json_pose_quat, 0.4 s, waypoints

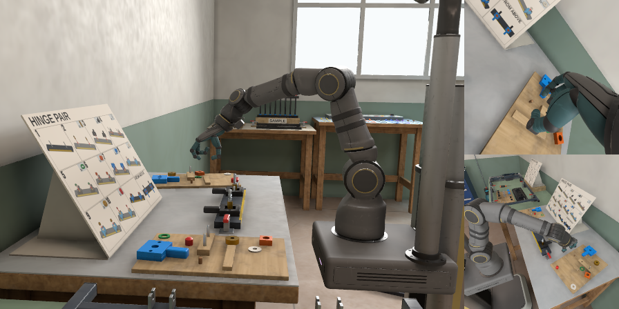R 507 -164 85, 2 0 -100, 99 14 2, 19, tips 14 18 91, 14 61 92, 5 37 62. Base. Camera 336 1143 327, 7 -98 -17, -100 -7 2
{"arm": {"position": [0.507, -0.164, 0.085], "rotation": [0.007, 0.657, 0.754, 0.006], "gripper": 0.019, "thumb": [0.014, 0.018, 0.091], "index": [0.014, 0.061, 0.092], "middle": [0.005, 0.037, 0.062]}, "base": [0.000, 0.000, 0.000]}

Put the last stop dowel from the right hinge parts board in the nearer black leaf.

{"arm": {"position": [0.571, -0.268, 0.062], "rotation": [0.002, 0.751, 0.661, 0.001]}}
